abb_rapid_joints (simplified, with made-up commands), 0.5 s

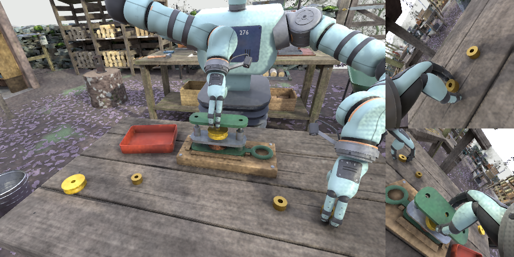R joints 112 39 -94 116 88 -91 136, 468 0 132, 1 0 -100, 100 0 1, 54, tips 13 7 104, 17 73 105, 3 73 106. L joints 56 58 -50 90 73 -62 44, 607 252 12, 0 0 -100, -96 29 0, 36, tips 13 -14 105, 18 -63 105, 3 -63 105. Torso joints 212. Base. Camera 932 79 377, -82 -27 -50, -28 96 -7
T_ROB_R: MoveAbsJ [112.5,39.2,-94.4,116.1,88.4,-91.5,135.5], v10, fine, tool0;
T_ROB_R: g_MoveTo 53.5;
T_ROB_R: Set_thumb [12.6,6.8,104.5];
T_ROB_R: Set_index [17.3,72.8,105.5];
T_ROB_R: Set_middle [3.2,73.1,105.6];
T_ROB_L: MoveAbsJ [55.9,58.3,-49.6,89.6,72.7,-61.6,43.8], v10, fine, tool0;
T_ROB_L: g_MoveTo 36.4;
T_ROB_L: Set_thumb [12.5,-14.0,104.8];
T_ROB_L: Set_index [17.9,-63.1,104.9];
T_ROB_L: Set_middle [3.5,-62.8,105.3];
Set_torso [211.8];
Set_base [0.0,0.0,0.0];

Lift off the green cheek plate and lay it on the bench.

T_ROB_R: MoveAbsJ [112.8,39.8,-94.1,116.1,89.0,-91.4,134.7], v10, fine, tool0;
T_ROB_R: g_MoveTo 38.8;
T_ROB_R: Set_thumb [13.7,29.9,101.4];
T_ROB_R: Set_index [16.9,58.4,104.5];
T_ROB_R: Set_middle [3.4,63.7,104.5];
T_ROB_L: MoveAbsJ [56.0,58.5,-49.5,89.8,72.8,-61.8,43.9], v10, fine, tool0;
T_ROB_L: g_MoveTo 35.0;
T_ROB_L: Set_thumb [13.1,-14.3,103.9];
T_ROB_L: Set_index [17.9,-65.7,104.9];
T_ROB_L: Set_middle [3.5,-66.6,105.1];
Set_base [0.1,0.1,0.0];
